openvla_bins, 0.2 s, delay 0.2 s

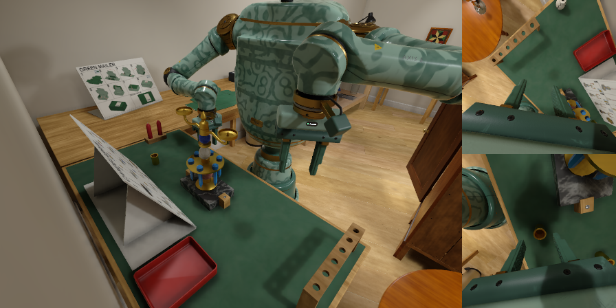R -92 -39 897, -3 84 54, -72 36 -59, 56. L 136 26 452, -3 84 54, -99 -9 8, 50. Base. Camera 546, 3 -84 -54

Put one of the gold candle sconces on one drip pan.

127 146 140 128 129 129 129 128 128 128 128 128 128 116 128 128 128
